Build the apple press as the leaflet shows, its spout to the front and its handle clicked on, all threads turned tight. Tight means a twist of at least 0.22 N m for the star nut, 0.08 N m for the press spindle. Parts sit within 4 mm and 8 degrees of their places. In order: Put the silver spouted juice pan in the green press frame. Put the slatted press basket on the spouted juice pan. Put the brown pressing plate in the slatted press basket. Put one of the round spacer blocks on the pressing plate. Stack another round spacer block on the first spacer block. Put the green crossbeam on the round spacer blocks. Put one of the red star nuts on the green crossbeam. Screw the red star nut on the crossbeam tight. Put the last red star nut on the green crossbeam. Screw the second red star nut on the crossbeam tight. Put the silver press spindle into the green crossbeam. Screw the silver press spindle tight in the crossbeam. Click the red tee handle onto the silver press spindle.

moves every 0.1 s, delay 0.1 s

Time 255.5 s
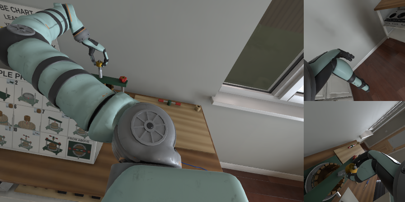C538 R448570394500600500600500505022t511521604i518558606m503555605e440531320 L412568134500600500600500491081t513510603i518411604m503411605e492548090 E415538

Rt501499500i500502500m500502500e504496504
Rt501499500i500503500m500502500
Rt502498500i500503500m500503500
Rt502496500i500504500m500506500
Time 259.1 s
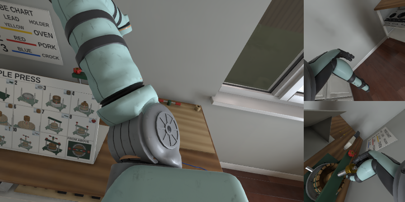C538 R448571395500600500405500530022t512521604i518557606m503555605e461501324 L412568134500600500600500492081t513510603i518411604m503411605e492548091 E415538

R501498499500548499500m501494498
R501498499500549500500e466519464
R501498499501549500500
R501498499501548499500
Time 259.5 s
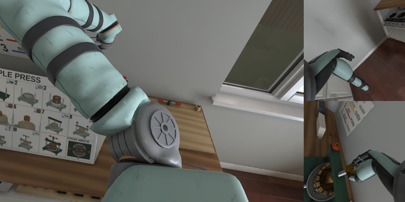C538 R449571395499600499460500591022t512521605i517557606m503555605e443509305 L412568134500600500600500492081t513510603i518411604m503411605e492548090 E415538

R500499499500548499500
R500499500500549500500
R500498500500549500500
R500499500500549499500
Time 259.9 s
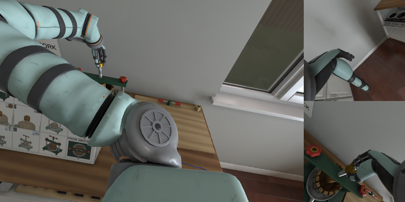C538 R449571394499600499532501595022t512521605i517557606m503555605e434526300 L412568134500600500600500492081t513510603i518411604m503411605e492548091 E415538

R500499500500549499500
R500499500500549499500
R500499500500549499500
R500499500500549499500e519492541
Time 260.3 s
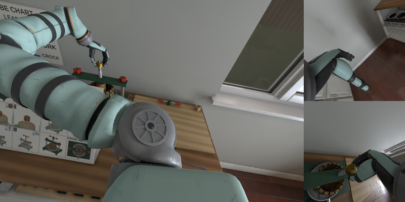C538 R448571394499600500588501547022t512521605i517557606m503555605e435533311 L412568134500600500600500491081t513510603i518411604m503411605e492548091 E415538

R501498501500538499500t501511498i500492498m500497499
R501498501500520500500t499500500i500499500m500499500
R501498500499507500500t500499500i500501500m500501500
R501498500499502500500t501498500i500502500m500501500
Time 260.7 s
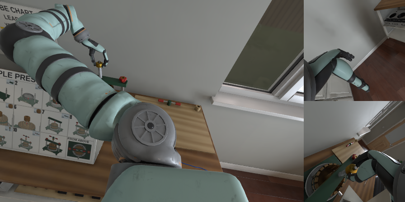C538 R448571394500600500600500502024t510520605i518558606m503556606e441530321 L412568134500600500600500491081t513510603i518411604m503411605e492548091 E415538

Rt501498500i500502500m500502500
Rt501498500i500503500m500503500
Rt501496499i500504499m500507499
Rt501497499m500505499
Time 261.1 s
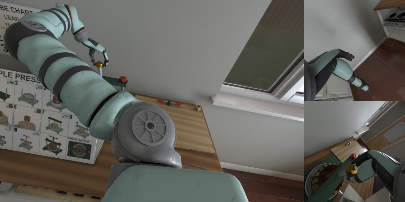C538 R448571394500600500600500501029t511518605i518561606m503559606e441530321 L412568134500600500600500491081t513510603i518411604m503411605e492548091 E415538

Rt501499500
R501499499500489501500i500501500
R501499500500469501500i500499500
R501498499500455500500i500499500e480507461
